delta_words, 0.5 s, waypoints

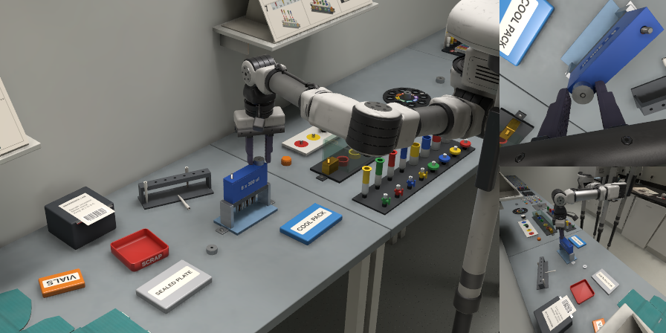R 18 892 1548, 0 100 0, -98 0 -21, 32. Base. Camera 1038, 0 51 86, 100 0 0

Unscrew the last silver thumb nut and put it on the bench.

R right 0 cw 62
